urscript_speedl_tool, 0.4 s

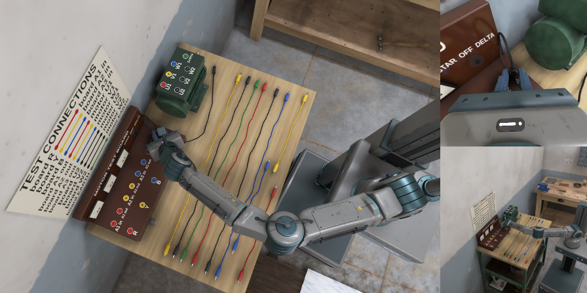R -192 1102 364, -37 62 69, 88 0 48, 22. Base. Camera 1171, 2 96 27, 100 -2 0

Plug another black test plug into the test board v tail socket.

speedl(in_tool([0.004, 0.000, -0.010, 0.00, 0.00, 0.00]), a=5)
rq_move(201)
set_base([0.000, 0.000, 0.000])
